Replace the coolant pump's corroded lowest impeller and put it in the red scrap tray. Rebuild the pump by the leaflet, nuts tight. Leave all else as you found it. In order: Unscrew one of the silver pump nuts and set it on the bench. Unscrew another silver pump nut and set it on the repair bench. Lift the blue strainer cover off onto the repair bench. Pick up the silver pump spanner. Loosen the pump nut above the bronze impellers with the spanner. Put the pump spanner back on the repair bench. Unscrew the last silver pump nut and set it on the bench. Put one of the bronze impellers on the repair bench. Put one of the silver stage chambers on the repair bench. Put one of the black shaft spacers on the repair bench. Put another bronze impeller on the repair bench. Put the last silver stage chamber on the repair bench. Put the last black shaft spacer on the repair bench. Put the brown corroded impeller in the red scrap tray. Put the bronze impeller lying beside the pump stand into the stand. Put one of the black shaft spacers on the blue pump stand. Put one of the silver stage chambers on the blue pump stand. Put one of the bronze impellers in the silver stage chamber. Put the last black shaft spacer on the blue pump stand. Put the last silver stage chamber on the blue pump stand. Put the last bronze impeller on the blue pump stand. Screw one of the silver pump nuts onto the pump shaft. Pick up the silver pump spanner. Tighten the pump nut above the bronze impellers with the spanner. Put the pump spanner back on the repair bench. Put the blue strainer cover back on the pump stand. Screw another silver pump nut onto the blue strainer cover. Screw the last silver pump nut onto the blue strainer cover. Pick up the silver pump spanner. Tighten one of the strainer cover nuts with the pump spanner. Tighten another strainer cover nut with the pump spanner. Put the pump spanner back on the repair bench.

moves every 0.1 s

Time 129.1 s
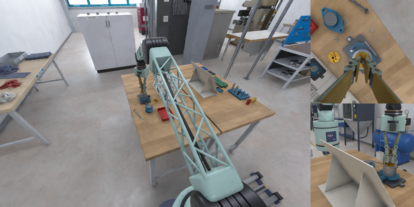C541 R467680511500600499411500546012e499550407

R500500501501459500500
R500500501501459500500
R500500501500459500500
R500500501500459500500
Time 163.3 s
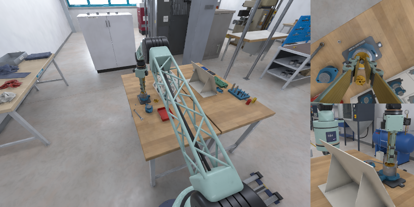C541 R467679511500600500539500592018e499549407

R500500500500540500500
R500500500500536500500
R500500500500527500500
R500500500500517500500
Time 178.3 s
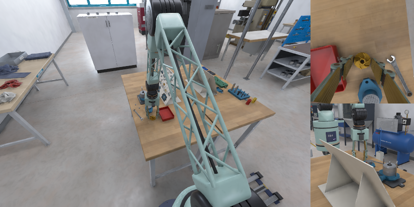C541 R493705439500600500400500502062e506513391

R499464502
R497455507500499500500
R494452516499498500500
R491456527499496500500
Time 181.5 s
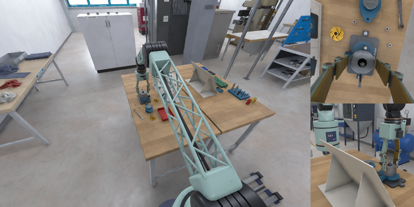C541 R467689511500600500406500467090e498555409

R500500500500500500477
hold
hold
hold
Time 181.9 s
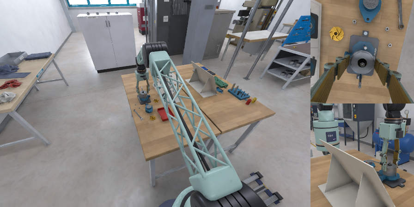C541 R467689511500600500406500467077e498555409

hold
hold
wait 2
R500489500500500500490
R500476500
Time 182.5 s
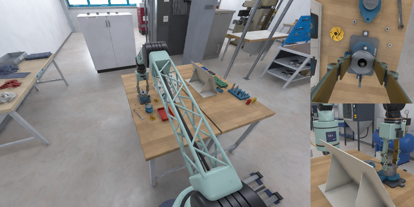C541 R467688511500600500406500467074e498554408

R500464499
R500461500
R500467499
R501476497
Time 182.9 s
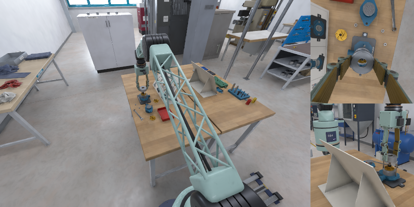C541 R467673511500600500406500467074e499545406

R503485486
R505489474
R507490462
R508493454
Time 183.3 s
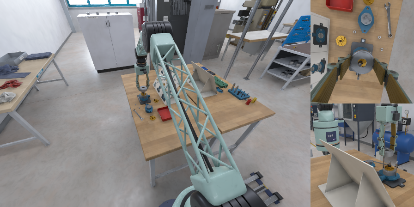C541 R469669501499600501406500467074e500530399

R509495448
R509496447
R509498446
R509499446
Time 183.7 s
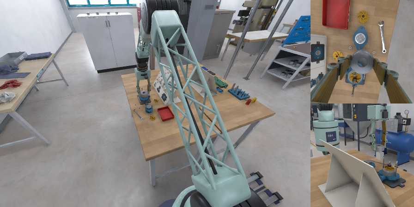C541 R473668478499600503406500467074e502510387

R509500447
R510503447
R510507447
R509509448
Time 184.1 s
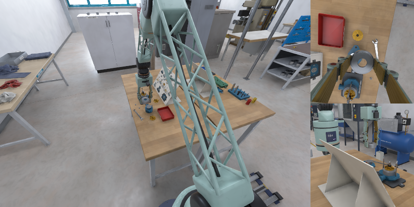C541 R477669457499600502406500467074e503497378

R509513450
R509519451
R508525454
R507531458
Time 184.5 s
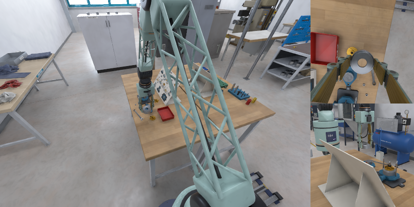C541 R481678433499600502406500467074e502493373

R506538465
R505544472
R503544483
R502540491
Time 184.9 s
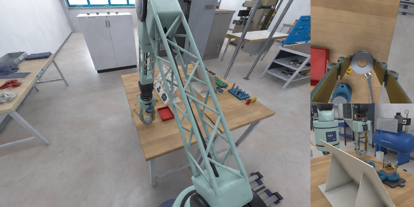C541 R483697420500600500406500467074e498502380

R501529495
R500517498
R500506500
hold
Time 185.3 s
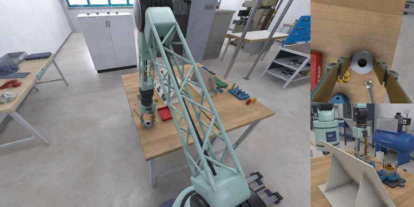C541 R483706419500600500406500467074e496509385

hold
hold
R500500499500500500512
hold
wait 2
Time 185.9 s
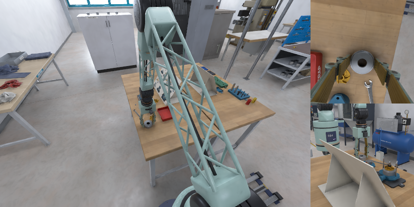C541 R483706419500600500406500467086e496509385

hold
hold
R500494501
R500484502
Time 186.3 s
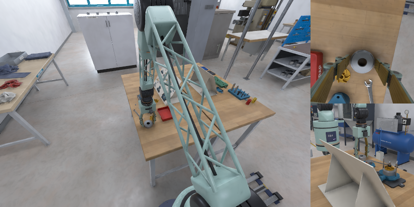C541 R483704419500600500406500467086e496508384

R500471505
R498459512
R496455521
R495457530
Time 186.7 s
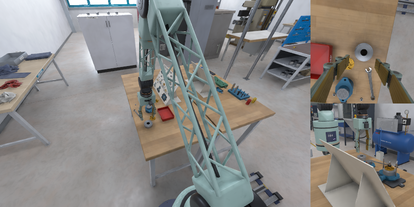C541 R482686426500600500406500467086e500498377

R493464538
R492471544
R491477548500500500460
R491482551500500500460
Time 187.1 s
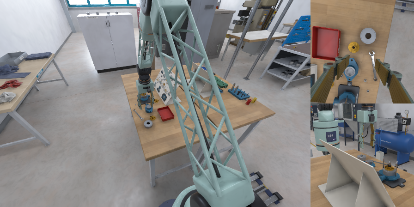C541 R479674445500600499406500467086e502496376

R491487552501500500460
R490491553
R490494554502500501460
R491496555502500501472
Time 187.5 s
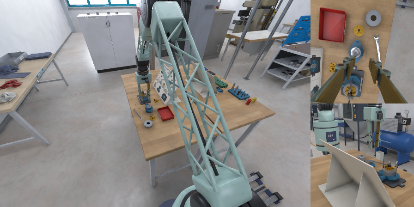C541 R475669468500600498406499467046e502505384

R491499555
R490501554
R490502554
R490503555
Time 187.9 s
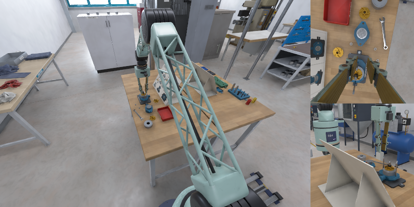C541 R471669488500600497406499467032e501522395

R490506553
R491510549
R493514538
R496518522
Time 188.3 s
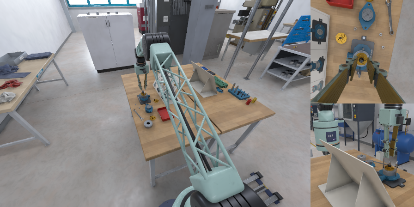C541 R468673509500600497406499467032e499545405

R498520510
R500521504
R500517501
R500508500502500500500
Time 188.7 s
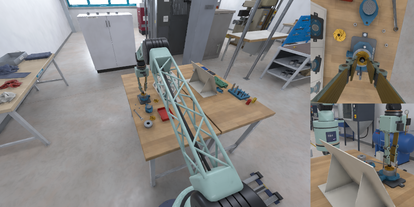C541 R467680511500600499406499467032e499551407

hold
hold
hold
R500508500
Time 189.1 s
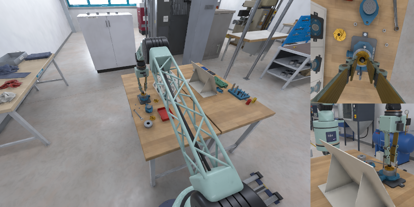C541 R467680511500600500406500467032e499549407

R500514500
R500516500
R500511500
R500504500
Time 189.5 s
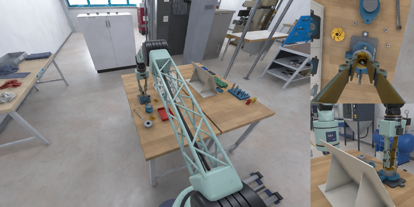C541 R467686511500600500406500467032e498553408

hold
hold
R499500500500500500482
hold
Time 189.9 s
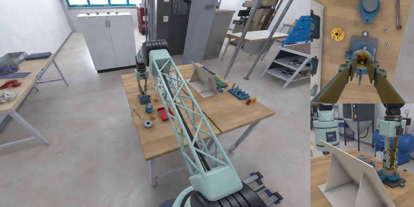C541 R467686511500600500406500467032e498553408

R500500501
hold
hold
hold
hold
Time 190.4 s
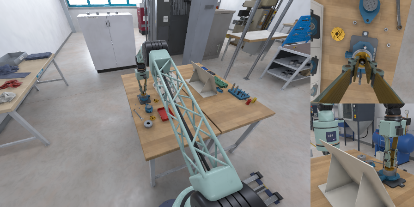C541 R467686511500600500406500467020e498553408

R500500499500500500493
hold
R500500500
hold
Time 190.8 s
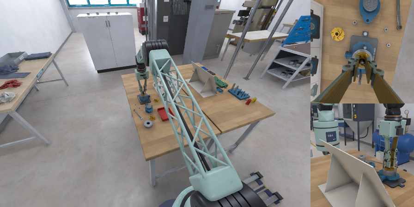C541 R467686511500600500406500467020e498553408

hold
hold
R500490500
R500479500
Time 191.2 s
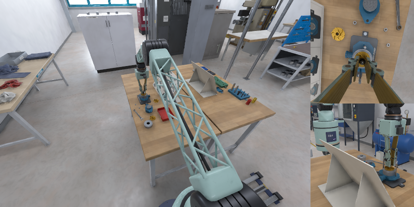C541 R467684511500600500406500467020e499552408

R500469499
R501469499
R506475496
R512482491
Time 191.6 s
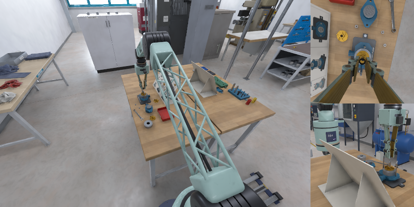C541 R469672510500600500406500467020e500543405

R524490482
R534494474
R540498469
R541503468
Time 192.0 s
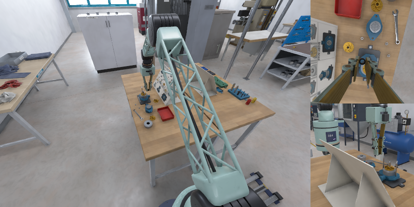C541 R484670498499600502406500467020e508527399

R540512469
R537520471
R532531475
R526538480
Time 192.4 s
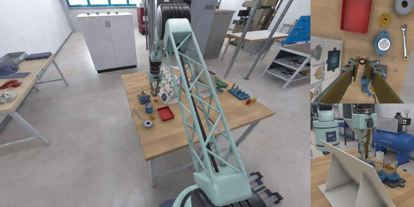C541 R499681486499600500406499467020e516519397

R520545485
R514548490
R508546494
R504540497
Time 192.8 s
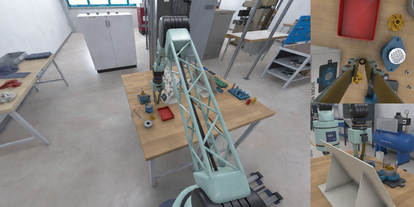C541 R504701482500600499406499467020e518529403

R501528498
R500517499
R500507500
hold
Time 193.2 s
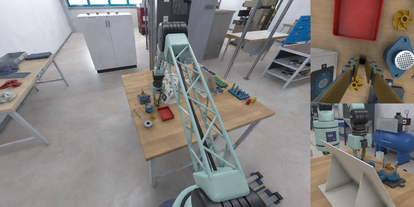C541 R505708482500600500406500467020e518534405

hold
R500500500500500500512
hold
hold
hold
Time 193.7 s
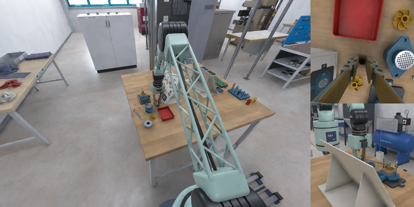C541 R505708482500600500406500467030e518534405

hold
hold
R500499500
R500490500
R500477500
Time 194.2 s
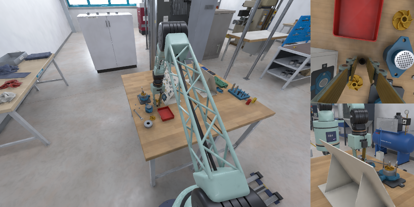C541 R505706482500600500406500467032e518533405

R498462501
R496454503500501500500
R490451508499503500500
R484452512499505500500
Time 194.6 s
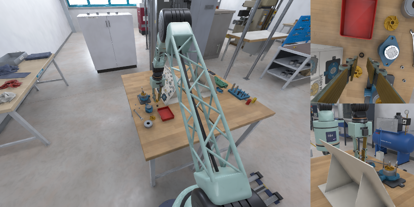C541 R503687484499600501405500469032e518521399

R476459518499506500500
R470466524499508500532
R464476529499510500500
R460485532499511500500
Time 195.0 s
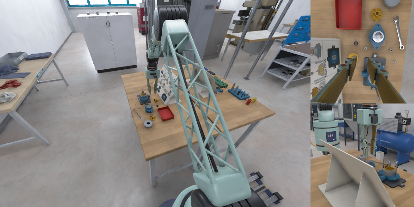C541 R490672493500600500402500480044e512521398

R458493533500511500500
R458500532501511500500
R461507529501510501500
R468514525502509501500
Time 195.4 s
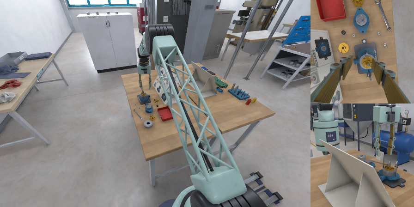C541 R473670506501600498400500497064e502538404

R480522517502506501500
R490527508
R497527503
R499521501
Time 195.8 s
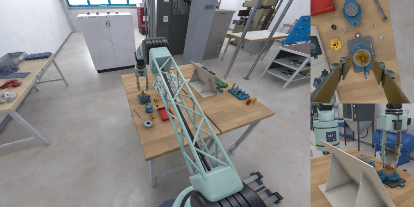C541 R467680511500600499400501502064e498551407

R500512500
hold
hold
hold
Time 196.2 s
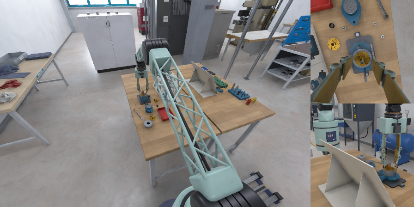C541 R467683511500600500400500502064e499551408

hold
R500508501
R500515501
R500517500
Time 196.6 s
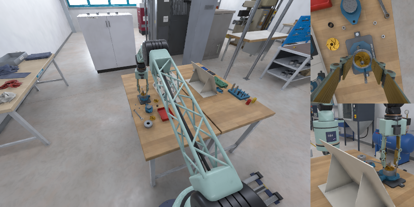C541 R467686511500600500400500502064e498553408

R500511500
R500505500
R500503500
hold
